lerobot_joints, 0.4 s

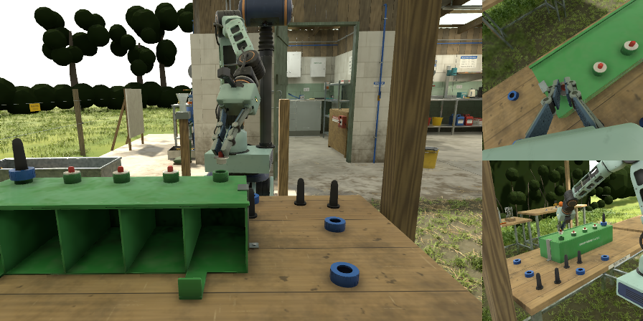R joints -4 13 17 112 -64 29 -96, 622 90 223, 70 -16 -70, -24 -97 -1, 12. Torso joints 249. Base. Camera 1346 255 350, -96 -16 -21, -16 99 -1
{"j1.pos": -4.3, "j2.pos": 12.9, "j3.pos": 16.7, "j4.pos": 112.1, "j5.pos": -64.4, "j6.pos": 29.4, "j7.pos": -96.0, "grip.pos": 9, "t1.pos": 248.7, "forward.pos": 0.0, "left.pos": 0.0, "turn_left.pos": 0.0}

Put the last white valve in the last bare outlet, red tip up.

{"j1.pos": -4.0, "j2.pos": 13.1, "j3.pos": 16.4, "j4.pos": 112.0, "j5.pos": -64.7, "j6.pos": 28.9, "j7.pos": -96.6, "grip.pos": 5, "t1.pos": 248.7, "forward.pos": 0.0, "left.pos": 0.0, "turn_left.pos": 0.0}
